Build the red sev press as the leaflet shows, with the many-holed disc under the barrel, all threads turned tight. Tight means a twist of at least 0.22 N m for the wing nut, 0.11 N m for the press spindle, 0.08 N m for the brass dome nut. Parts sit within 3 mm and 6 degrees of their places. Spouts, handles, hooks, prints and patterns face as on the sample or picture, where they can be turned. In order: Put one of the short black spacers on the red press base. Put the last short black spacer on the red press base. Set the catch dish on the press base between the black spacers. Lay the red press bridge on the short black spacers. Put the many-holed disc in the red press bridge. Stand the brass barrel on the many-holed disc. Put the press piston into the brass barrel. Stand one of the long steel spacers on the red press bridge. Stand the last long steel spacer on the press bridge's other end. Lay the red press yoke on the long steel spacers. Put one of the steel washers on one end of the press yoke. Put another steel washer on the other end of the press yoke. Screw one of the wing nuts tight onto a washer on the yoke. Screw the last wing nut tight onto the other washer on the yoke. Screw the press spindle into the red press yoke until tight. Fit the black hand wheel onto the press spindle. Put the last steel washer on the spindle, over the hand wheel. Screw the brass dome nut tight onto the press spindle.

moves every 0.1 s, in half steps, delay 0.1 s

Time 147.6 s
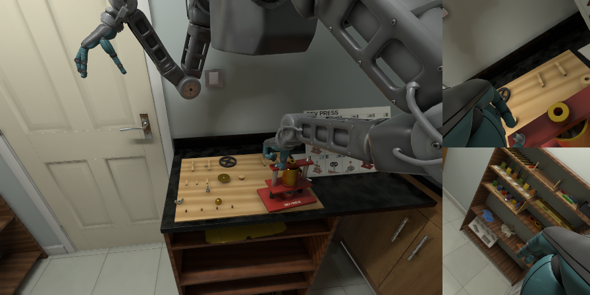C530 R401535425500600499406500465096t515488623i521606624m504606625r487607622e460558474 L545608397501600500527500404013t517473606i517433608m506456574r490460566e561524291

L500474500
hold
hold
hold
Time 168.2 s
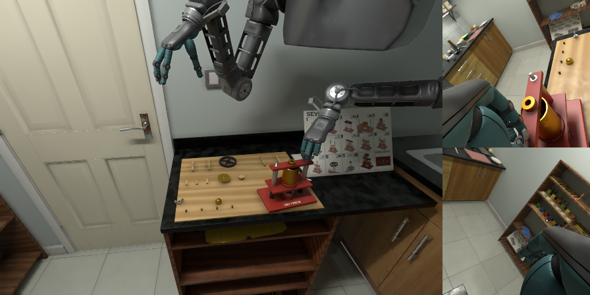C530 R469535401500600500419500442096t515488623i521606624m504606625r487607622e513558464 L574606406500600501583500556011t516467625i524441626m506441625r490460566e669537365

L500500500500626500500t502478491i497512495m500510496e469506328
L499500501501622499500r500500497
L499500501503616500500i498513495m499509496r500500497
L499502501503608500500t501481493
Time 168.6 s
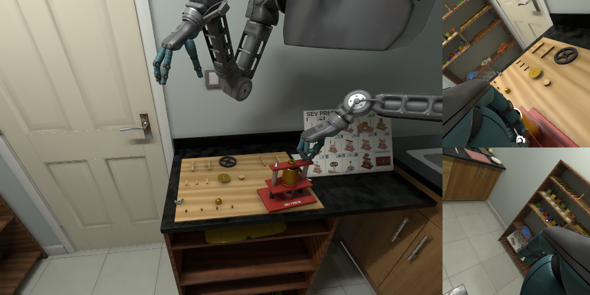C530 R469535401500600500419500442096t515488623i521606624m504606625r487607622e513558464 L575606406500600500597500474002t516460622i523443625m507444625r490460562e660538333

L501504501501604499500t502485494i499510496m499508496r500500497e394502383
L501504499501602499500t503484494i498510496m500508496r500499497
L500504500501602499500
L500504500501604499500r500499498
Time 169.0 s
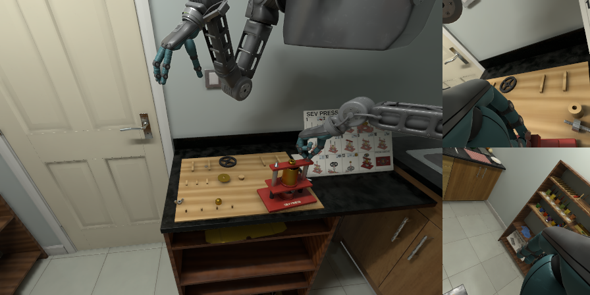C530 R469535401500600500419500442096t515488623i521606624m504606625r487607622e513558464 L575606405500600500556500417000t515460622i523445625m506445624r490459559e638538313

L501504501501610499500
L501506501501618499500t502486494i498509496r500499498
L500506500500624497500
L500504500499626499500
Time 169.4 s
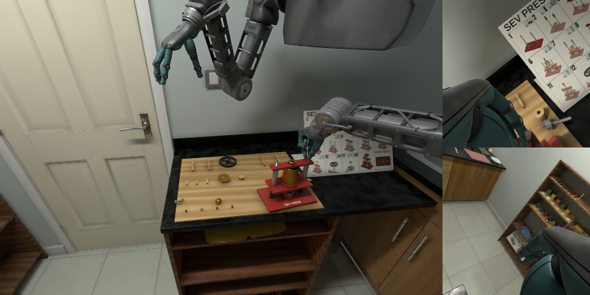C530 R469535401500600500419500442096t515488623i521606624m504606625r487607622e513558464 L575606404500600500482500402000t516460622i523445625m506445624r490458556e608539307

L500504500500628500500
L500504500500628500500
L500504500499628499500
L500504500499626499500
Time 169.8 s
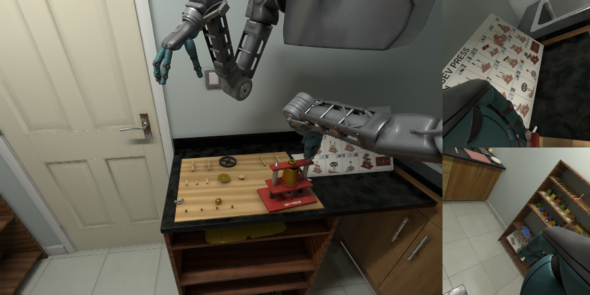C530 R469535401500600500419500442096t515488623i521606624m504606625r487607622e513558464 L575606404500600500413500451000t516460622i523445625m506445624r490458556e580539316

L499504501499628499500
L499504501499628499500
L497506500499628501500e433500590
L496506498499626501500e486530577
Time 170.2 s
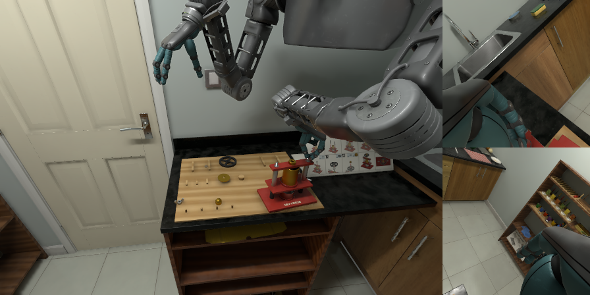C530 R469535401500600500419500442096t515488623i521606624m504606625r487607622e513558464 L574606403500600500407501536000t516460622i523445625m506445624r490458556e561537333

L496504498499626501500e512540564
L496504501499626501500
L497504503499624501500e449474557
L494504503498616504500e445464549
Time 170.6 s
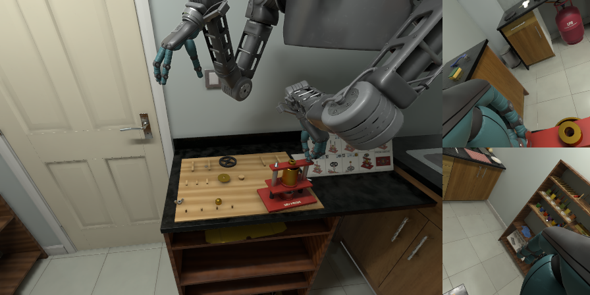C530 R469535401500600500419500442096t515488623i521606624m504606625r487607622e513558464 L574606403501600500468500595000t516460622i523445625m506445624r490458556e557539345

L496504504500598503500e460472536
L497504503499564501500
L497504503499530501500
Le501500504
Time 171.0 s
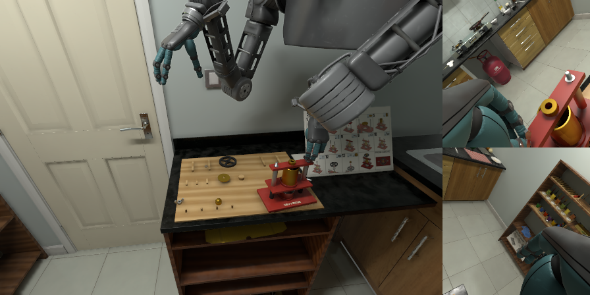C530 R469535401500600500419500442096t515488623i521606624m504606625r487607622e512558464 L574606402501600499525501597000t516460622i523445625m506445624r490458556e551534349

hold
hold
hold
L498502504r500499500
L498498504500496503500t501493497i499504498m499502498r500500502
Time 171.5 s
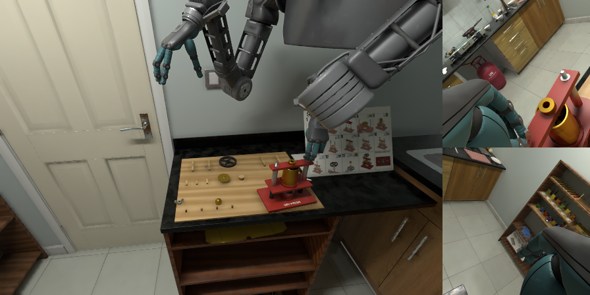C530 R469535401500600500419500442096t515488623i521606624m504606625r487607622e513558464 L574606402500600499527501596000t516460622i523445625m506445624r490457556e552535349

L498486504500476503500t500506501i500494500m500493500r500501505
L498474504500450503500t499514502i501488501m500488501r500503509
L497470503500416500500t499515502i501487501m500488502
L499476501500390500500i501493501r500501505
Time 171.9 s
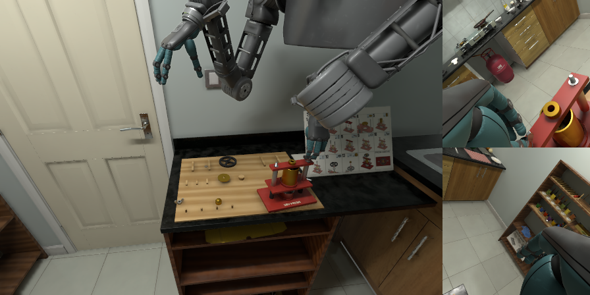C530 R469535401500600500419500442096t515488623i521606624m504606625r487607622e513558464 L574603403499600499504501600017t515468624i523436625m506436625r490460563e552535347

L500486500500378500500i500498500
L500496500499376501500e557530444
L501502499499376499500e535504437
L500502500500376500500
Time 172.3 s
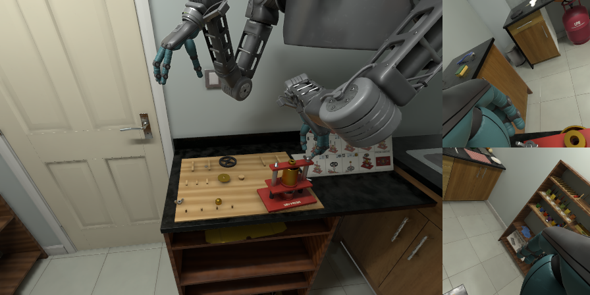C530 R469535401500600500419500442096t515488623i521606624m504606625r487607622e513558464 L574601403500600499427501568027t515475624i524432625m506432625r490460566e563540336

L500500500500376500500
L503500500500376500500e592514423
L500500500500376500500t500499500e610512428
L499500499499376501500
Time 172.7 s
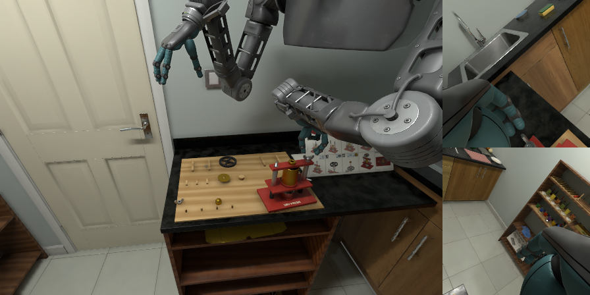C530 R469535401500600499419500442096t515488623i521606624m504606625r487607622e512558464 L574601404501600499401501487028t515475624i524432625m506432625r490460566e580543320

L503500500500376500500e640506444
L500500500500376500500
L500502500499376501500
L501502501499376501500
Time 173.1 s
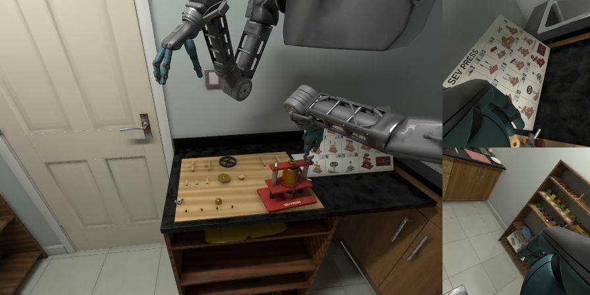C530 R469535401500600499419500442096t515488623i521606624m504606625r487607622e513558464 L574601404502600499446500416027t515474624i524432625m506432625r490460566e608542310

L501500501500376503500
L501498501500378503500
L501498501500384503500
L501500504500392503500
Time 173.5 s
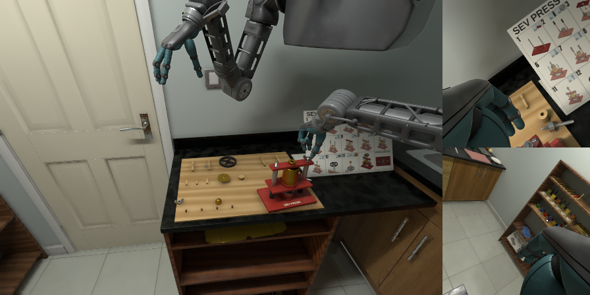C530 R469535401500600499419500442096t515488623i521606624m504606625r487607622e512558464 L575601404502600500529499404027t515474624i524432625m506432625r490460566e636538312

L500500503500396503500
L498498504497396503500
L500498503497394503500
L498498504497388503500
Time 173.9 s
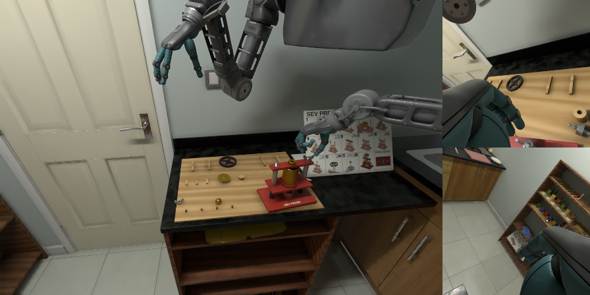C530 R469535401500600499419500442096t515488623i521606624m504606625r487607622e512558464 L575600405502600501585499448027t515474624i524432625m506432625r490460566e659537329

L500500503499384501500
L498498504499378501500e555494666
L497498503496374501500
L496496501496372501500e503496674
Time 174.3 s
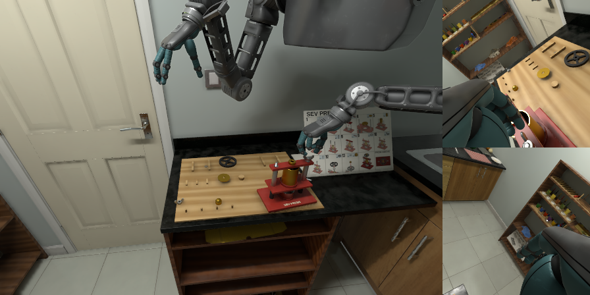C530 R469535401500600499419500442096t515488623i521606624m504606625r487607622e512558464 L574600406500600503597499526027t515474624i524432625m506432625r490460566e671535361

L498498504497374500500
L499498501497374500500e455504648
L497500503499378499500e428532600
L494508503497400500500e426540561
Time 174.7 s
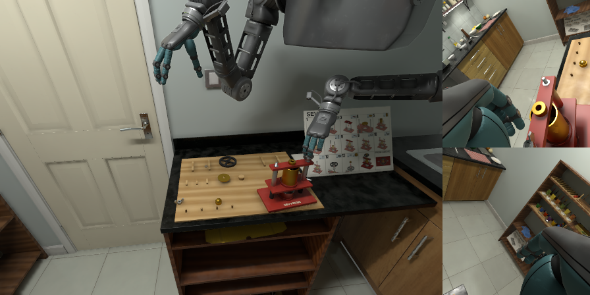C530 R469535401500600500419500442096t515488623i521606624m504606625r487607622e513558464 L574600406499600502542499591027t515474624i524432625m506432625r490460566e664537388

L494518503497428500500t500496500i500504500m500505500e442526549
L498526504499462499500
L499524501i500504500m500505500
L499516499500504500500t500497500i500505500m500505500
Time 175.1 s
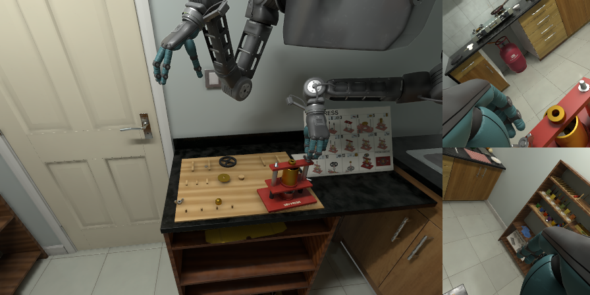C530 R469535401500600500419500442096t515488623i521606624m504606625r487607622e513558464 L573605406498600501500499600019t515471624i524436625m506437625r490460566e656540395

L499506501500520500500t500497500m500505500
L499502501500556500500t500497500i500505500m500505500
L500500500500592500500t500497500i500505500m500500499
L500500500500614500500t500497500e540508362
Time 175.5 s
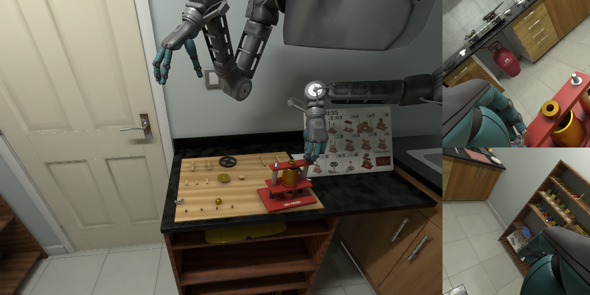C530 R469535401500600500419500442096t515488623i521606624m504606625r487607622e513558464 L573606406499600501526500597012t515468624i524441625m506441626r490460566e661542384

L499500501501622501500t500496499i499502499m500504499
L500500503503624500500t501488496i498507497m500508497r500500497
L500500503501624499500t502485495i499508497m500509497e494492338
L500500503500624500500i499508497r500500497
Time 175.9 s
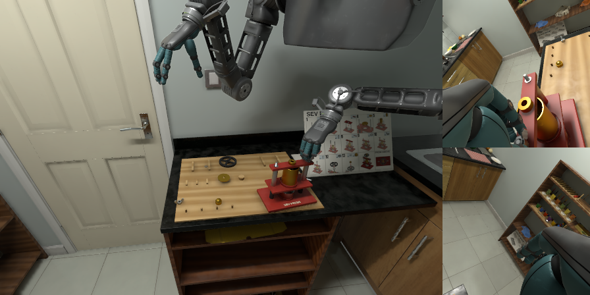C530 R469535401500600499419500442096t515488623i521606624m504606625r487607622e513558464 L574606406500600501589500545009t515466624i523441625m506442625r490460565e664541352

L499500501501624501500t501486495i499508497m500508497r500500497
L500500503501618501500t502483494i498509497m499508497r500500497e438488359
L500500500503612500500t502480492i498510496m499510495r500500497
L500502500501608499500t502479492i498511496r500499497
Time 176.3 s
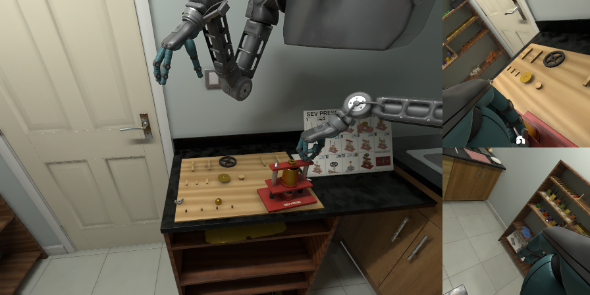C530 R469535401500600500419500442096t515488623i521606624m504606625r487607622e513558464 L575607405500600500593500463008t515466624i523442625m506443625r490460561e652539324

L499502501501604499500
L501504501501602499500t502485494m500508496r500499498
L501504501501602499500e361492432
L501506501501606499500r500499498
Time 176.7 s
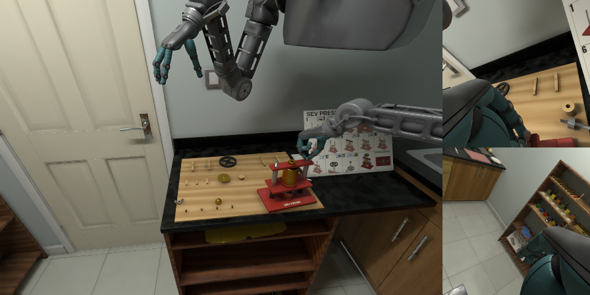C530 R469535401500600500419500442096t515488623i521606624m504606625r487607622e513558464 L575606404500600500546500411000t515460622i523445625m506445624r490459558e629537307

L501506501501614499500
L501506501500620497500
L501506501499626499500
L501506501500628500500
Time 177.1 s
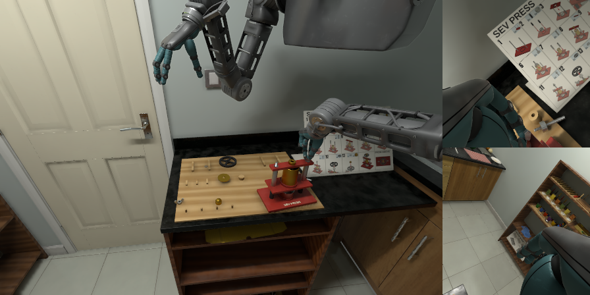C530 R469535401500600500419500442096t515488623i521606624m504606625r487607622e512558464 L574607404501600499469500405000t515460622i523445624m506445624r490458556e595535304

L501506501501628499500
L501504501499628499500
L500506500499628499500e397512592
L499506501499628499500e418516598
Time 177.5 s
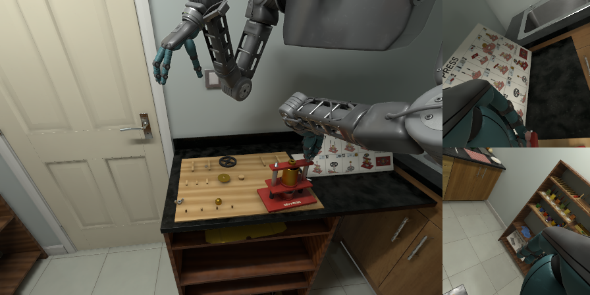C530 R469535401500600500419500442096t515488623i521606624m504606625r487607622e512558464 L574607403500600499407500463000t515460622i523445624m506445624r490458556e569534318

L499506501500626500500
L499506501499626501500e441510596
L497506500499628501500e487536584
L496506501499628501500e526556571
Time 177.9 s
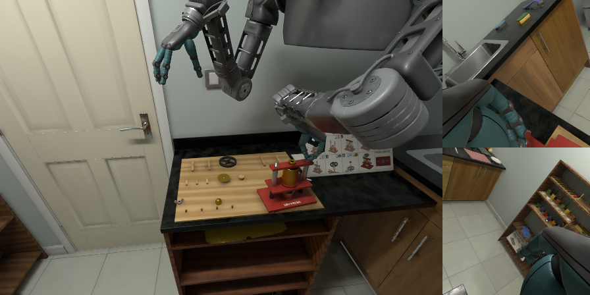C530 R469535401500600500419500442096t515488623i521606624m504606625r487607622e513558464 L574607403500600500412500548000t515460622i523445624m506445624r490458556e559537335

L496506501499626501500e512536559
L497504503497624503500
L497504503497620503500e445468552
L497504503499610501500e452466543
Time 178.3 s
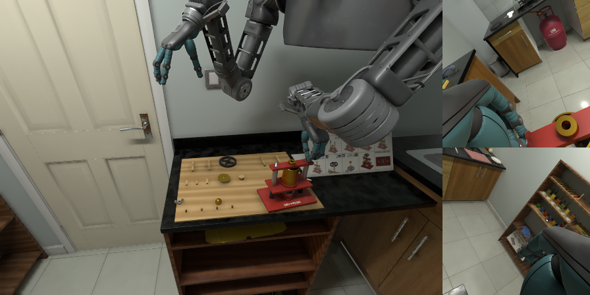C530 R469535401500600500419500442096t515488623i521606624m504606625r487607622e512558464 L574607402500600499481501598000t516460622i523445624m506445624r490458556e556538346

L497504503499576501500
L497504503500540503500e488492514
hold
hold
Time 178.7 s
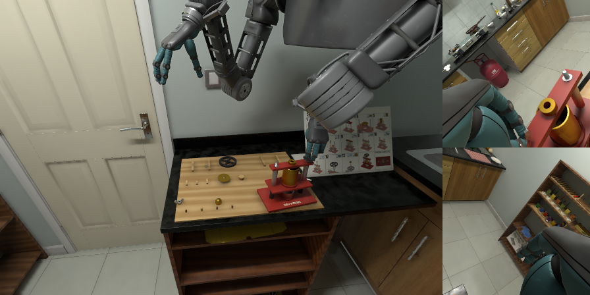C530 R469535401500600500419500442096t515488623i521606624m504606625r487607622e513558464 L574607402500600499527501596000t516460622i523445624m506446624r490458556e552535348

hold
Lt501487495i499506497m500506497r500499500
L498498504500496503500t500496499i500499499m500499499r500501503
L498486504500476503500t499508502i500491501m500490501r500503507
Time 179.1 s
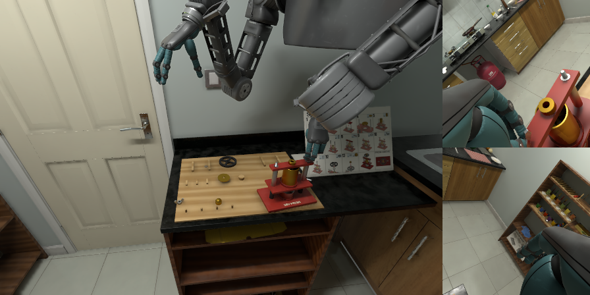C530 R469535401500600500419500442096t515488623i521606624m504606625r487607622e513558464 L574607402500600499526501597000t516460622i523445624m506446624r490458557e552535348

L498474504499450501500t499514502i501488501m500487501r500502507
L496472504499416501500t499514502i501489501m500489502r500501506
L498476504500390500500t500508501i500495501r500500504
L500486500500378500500
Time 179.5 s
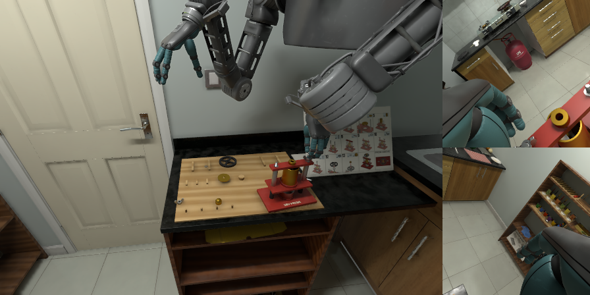C530 R469535401500600500419500442096t515488623i521606624m504606625r487607622e512558464 L574602403500600499473501596027t515474624i524432625m506433625r490460565e555537345

L501496499500376500500e551524443
L500502500499376501500e534502440
L499500501499376501500t500499500
L501500501500376500500
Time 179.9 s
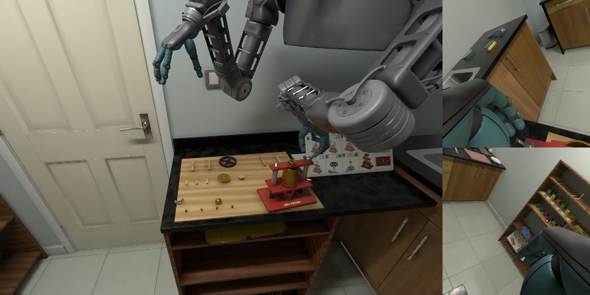C530 R469535401500600499419500442096t515488623i521606624m504606625r487607622e513558464 L574601403500600498409500541027t515475625i523432626m506432626r490460566e565540332

L503500500500376500500
L500500500500376500500
L499500499500376500500e628512436
L500502500500376500500
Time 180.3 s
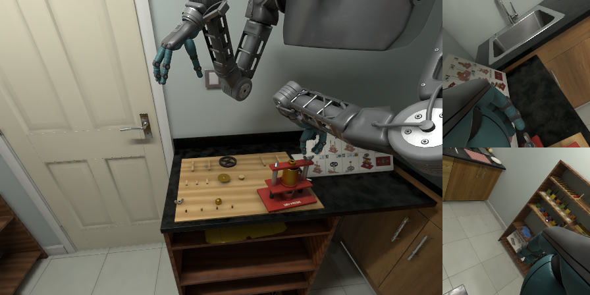C530 R469535401500600499419500442096t515488623i521606624m504606625r487607622e513558464 L574601404501600499410500456027t515474625i523432626m506432626r490460566e587544317

L503502500500378500500
L500500500499378501500
L500500500499376501500
L501500501500376503500
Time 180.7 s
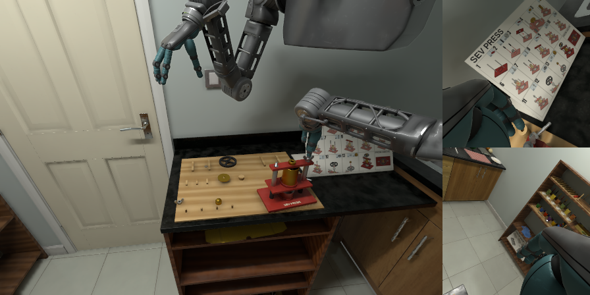C530 R469535401500600499419500442096t515488623i521606624m504606625r487607622e512558464 L574601404502600499476499403027t515474625i523432626m506432626r490460566e615542309

L501500501500378503500
L500500503500384503500
L501500504500392503500
L501498504500396503500e625490582
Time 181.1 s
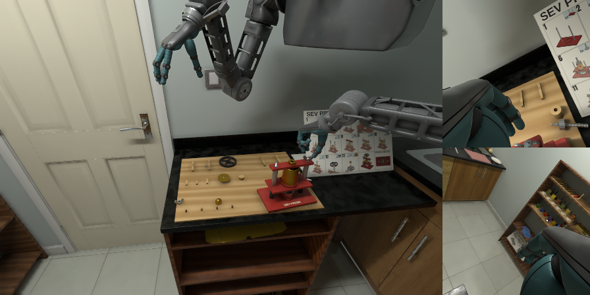C530 R469535401500600499419500442096t515488623i521606624m504606625r487607622e512558464 L575601404502600501554499416027t515474625i523432626m506432626r490460566e643538315

L500498503499396501500
L500500503499394501500
L498500504497388503500
L500500503497382503500e578490659
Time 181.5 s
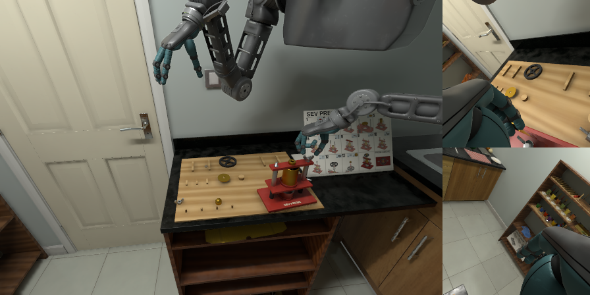C530 R469535401500600499419500442096t515488623i521606624m504606625r487607622e513558464 L575601405501600502596500473027t515474625i523432626m506432626r490460566e665536338

L500498503497378500500e548494661
L496498501497376500500
L496498504497374500500e502494676
L498498504497372500500
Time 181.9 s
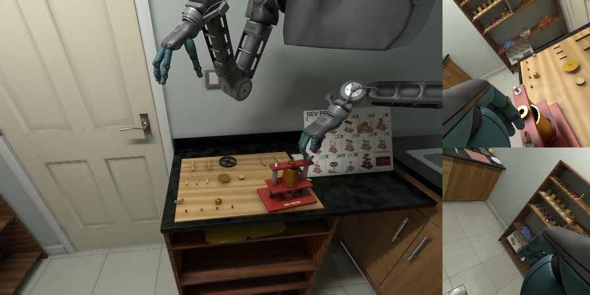C530 R469535401500600500419500442096t515488623i521606624m504606625r487607622e513558464 L574601406500600502584499555027t515474625i523432626m506432626r490460566e672534370

L497498503497372500500e450512639
L497500503497378500500e426540591
L494510503497400500500e429540564
L496520504499428499500t500494500i500507500m500505500e447518558
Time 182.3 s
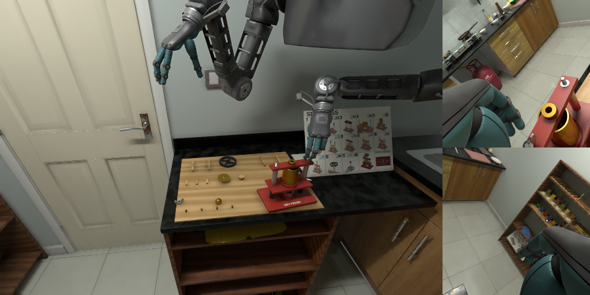C530 R469535401500600500419500442096t515488623i521606624m504606625r487607622e513558464 L573601405498600501517499598027t515474625i523432626m506432626r490460566e661539391

L498526504500462497500
L499524501t500495500i500507500m500506500
L500516500500504500500t500495500i500507500m500506500
L500506503500520500500t500495500m500506500
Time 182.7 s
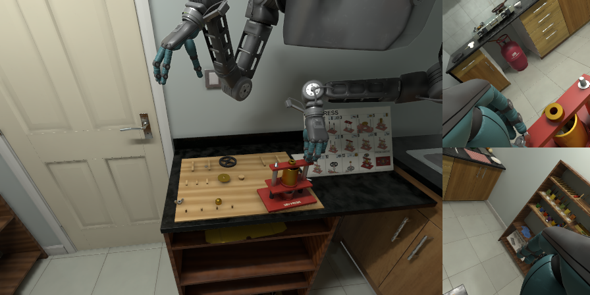C530 R469535401500600500419500442096t515488623i521606624m504606625r487607622e513558464 L573606406498600501502499600012t515468625i524441626m506439626r490460566e657540395

L499500501500556500500t500495500i500503499m500505500
L499500501500592500500t500495498i499505498m500503498
L500500500501614501500t501488495i499509497m500507496r500500497e541510361
L499500501501622501500t500486495
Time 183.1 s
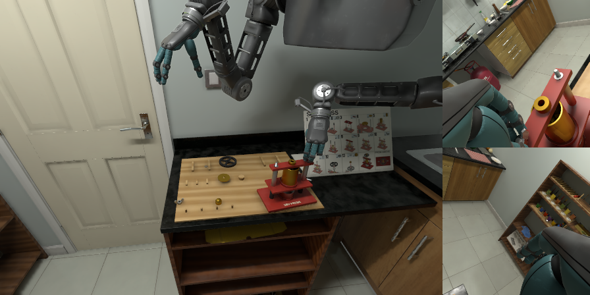C530 R469535401500600500419500442096t515488623i521606624m504606625r487607622e513558464 L573606406499600501554499584009t516466624i524443626m506441625r490460565e663541377

L499500501501624501500r500500497
L499500501501626501500t500485495i498507497m500507497r500500497e496492337
L500500500501626501500t501484494i498507497m500508496r500500497
L499500499500624500500t501482494r500500497e452490344
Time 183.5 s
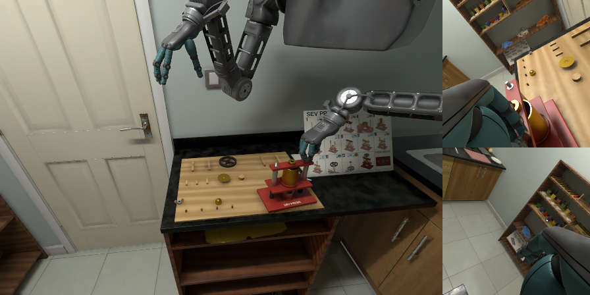C530 R469535401500600499419500442096t515488623i521606624m504606625r487607622e513558464 L575607406500600501599500512007t516465624i524445625m507442625r490460561e663540345

L497500500500618500500t501480493i498508497m499509496r500499497
L497500500501612501500t501478491i498510496m499510495r500499497
L497500500503606500500e401492387
L497500500503602500500i498509496r500499498
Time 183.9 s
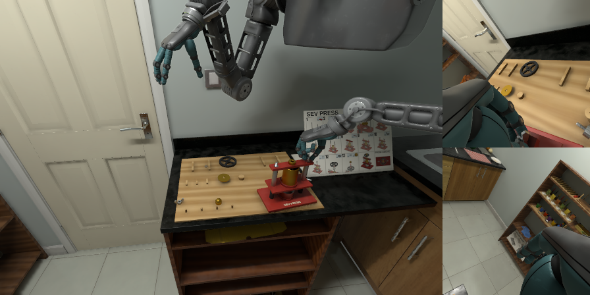C530 R469535401500600500419500442096t515488623i521606624m504606625r487607622e513558464 L575607405501600500579500438006t516465624i524445625m506442625r490459558e648538320

L496500501501602499500t501479492
L496500501501602499500
L497500503501606499500t500480492r500498499
L497502503501614499500
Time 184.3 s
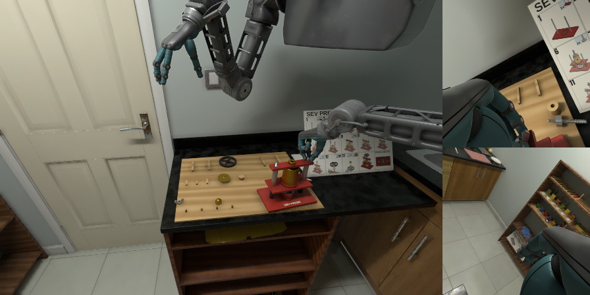C530 R469535401500600500419500442096t515488623i521606624m504606625r487607622e513558464 L575607404501600500520499402006t517464624i524445625m506442625r490458556e622537306

L498502504501622499500
L498500504501626499500
L498500504501628499500
L498502504500628497500
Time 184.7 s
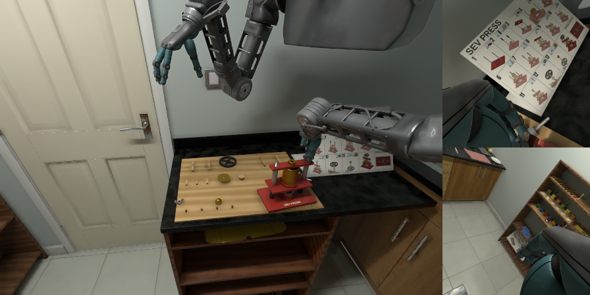C530 R469535401500600500419500442096t515488623i521606624m504606625r487607622e513558464 L575608403500600499440499420006t517464624i524445625m506442625r490456555e589535307

L500502506500628497500t498480492
L500500506499628499500e382502590
L500500506500628500500e410512597
L501500507499628499500
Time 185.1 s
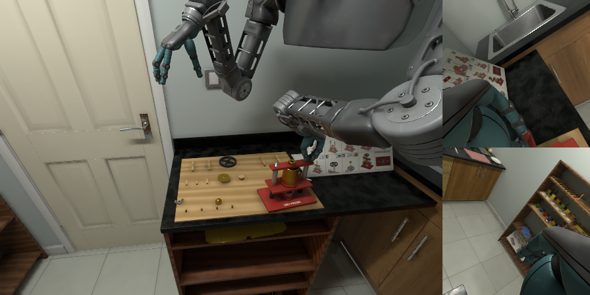C530 R469535401500600500419500442096t515488623i521606624m504606625r487607622e513558464 L574608402500600499400499496006t517464624i524445625m506442625r490456555e566535323

L501502504499628499500e432504598
L501502504500628500500e476524587
L500502503499626501500e519548569
L500500503499626501500e518540559
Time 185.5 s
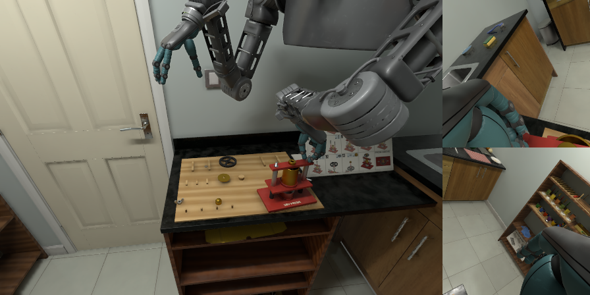C530 R469535401500600500419500442096t515488623i521606624m504606625r487607622e513558464 L574608402500600500433500574006t517464624i524445625m506442625r490456555e560539338

L501500504499626501500
L501500501497620503500e451474550
L501500501497608503500e454468541
L503500500499574501500t497480492
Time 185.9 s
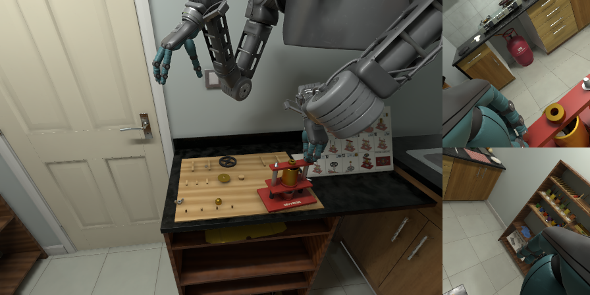C530 R469535401500600500419500442096t515488623i521606624m504606625r487607622e512558464 L573608403500600500509500600006t517464624i524445625m506442625r490456555e554537347

L501500499499540501500e488490514
hold
hold
hold
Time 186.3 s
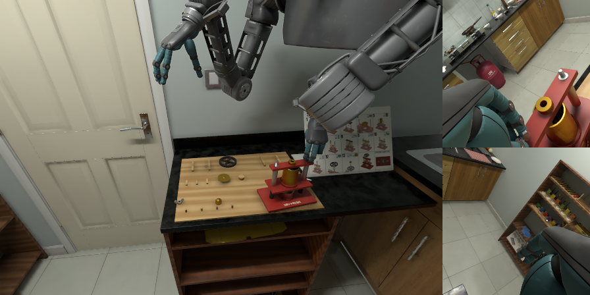C530 R469535401500600500419500442096t515488623i521606624m504606625r487607622e513558464 L573608403500600500527500596006t517464624i524445625m506442625r490456555e552535349

L501500499499500501500t498489496i499505499m500505498
L501496499499496501500t500499500i500501500m500501500
L501484499499476501500t500502500i500498500m500498500
L500472500499450501500t500503500i500496500m500496500
L498468504499418501500t499508500i500488500m500491500r500501502
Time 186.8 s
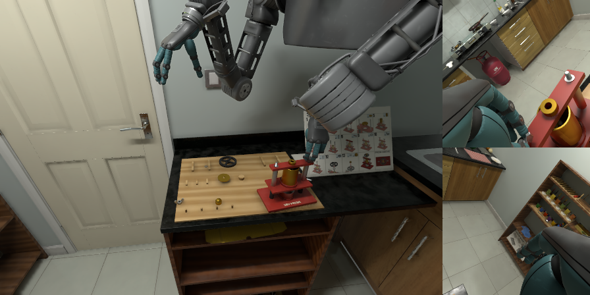C530 R469535401500600500419500442096t515488623i521606624m504606625r487607622e513558464 L574605402500600499510501599010t517467624i524443625m506440625r490456555e552535348

L497474505499394501500t499507500r500502506
L500486503500380500500t498505500i499493500m500495500r500503506
L501496499500378500500i499497500r500502506e551524443
L500502500500380500500r500501505
